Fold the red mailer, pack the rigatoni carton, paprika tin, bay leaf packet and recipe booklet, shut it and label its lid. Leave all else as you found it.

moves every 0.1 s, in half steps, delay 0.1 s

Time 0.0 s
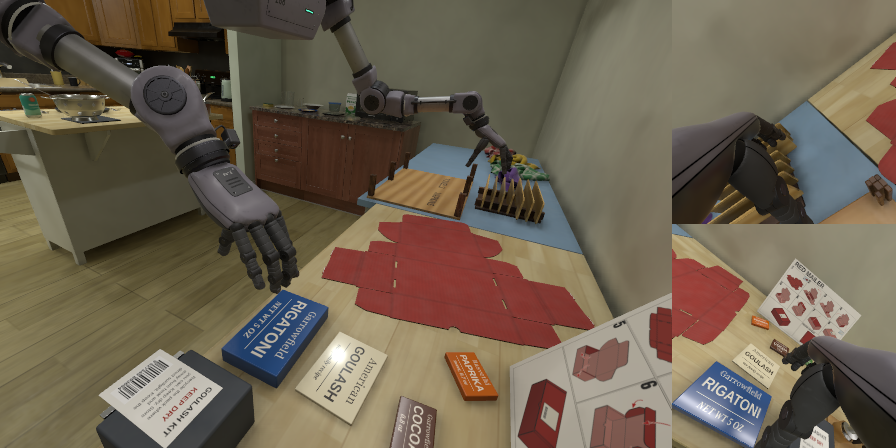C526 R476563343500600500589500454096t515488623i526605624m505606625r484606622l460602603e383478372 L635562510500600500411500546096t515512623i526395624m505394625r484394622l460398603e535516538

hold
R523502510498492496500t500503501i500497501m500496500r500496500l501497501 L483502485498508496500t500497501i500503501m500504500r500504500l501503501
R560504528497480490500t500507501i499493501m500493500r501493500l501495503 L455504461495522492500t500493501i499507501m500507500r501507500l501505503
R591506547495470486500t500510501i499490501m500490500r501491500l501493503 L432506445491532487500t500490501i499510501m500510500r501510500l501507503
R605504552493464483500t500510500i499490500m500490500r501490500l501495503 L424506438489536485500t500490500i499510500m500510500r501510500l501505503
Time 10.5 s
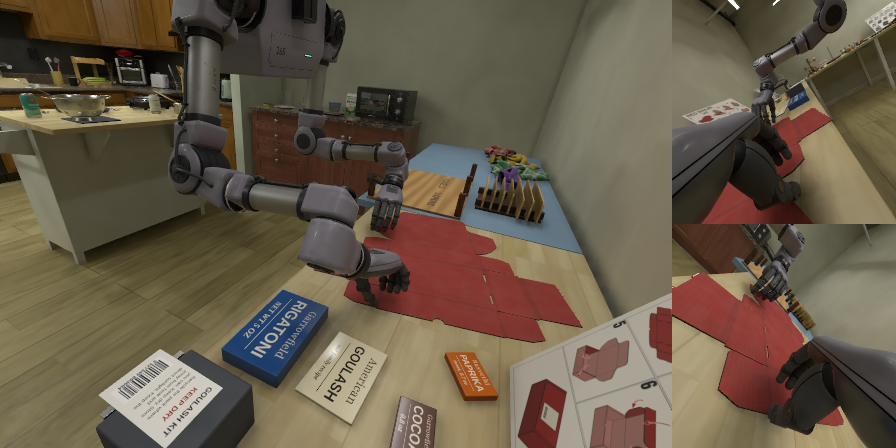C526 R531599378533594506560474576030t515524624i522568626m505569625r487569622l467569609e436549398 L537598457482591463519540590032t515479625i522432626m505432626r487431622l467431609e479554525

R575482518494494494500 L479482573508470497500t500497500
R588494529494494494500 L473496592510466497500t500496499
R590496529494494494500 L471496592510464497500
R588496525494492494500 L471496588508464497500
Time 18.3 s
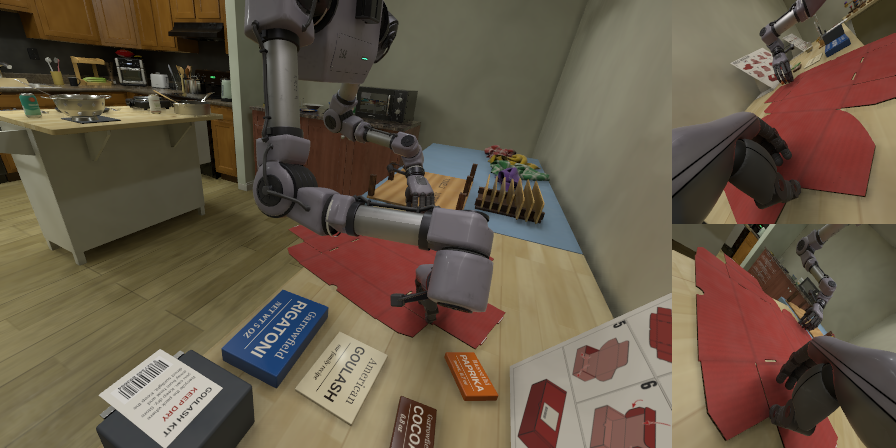C526 R549602370519596520508478597029t514525624i522568626m505569625r487569622l467569609e474550381 L573602482497598479491521597029t516476625i522432626m505432626r487431622l467431609e509540555

R439504514505520508500t504503500 L560506474506522502500
R461504511 L540504481502514502500t497499499
R481504507504506502500 L517504491500506500500t497498499
R496504506t503500501 L502504498
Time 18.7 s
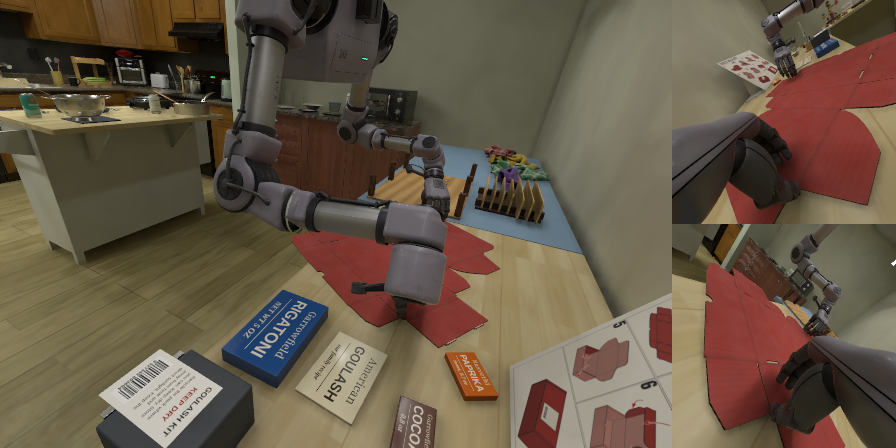C526 R540602372517596520518477596026t515527624i522568626m505569625r487569622l467569609e464548380 L582602479493598483502517598030t515477625i522432626m505432626r487431622l467431609e519545548

hold
R496506506t503500501 L504502496t499497500
R483506509504508504500t503499500 L523504486500506500500
R471506514504514506500 L546504473502514500500t500496500
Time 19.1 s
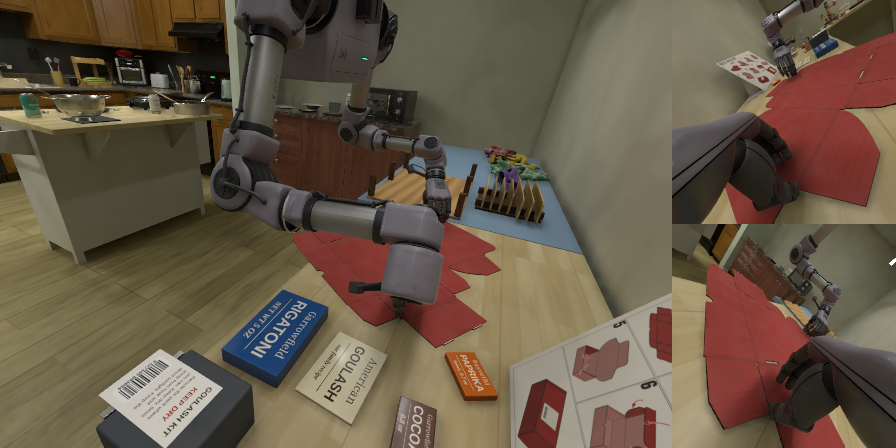C526 R540602372518596520519477595027t515527624i522568626m505569625r487569622l467569609e462548380 L583602478493598483503517598029t514477625i522432626m505432626r487431622l467431609e521546546

R461506517505522508500t503499500 L565504459502516500500
R462504519505526508500 L572504451502514498500
R464506519505528508500 L576504443500514498500t500496499
R470506522505528508500 L579504440498516498500
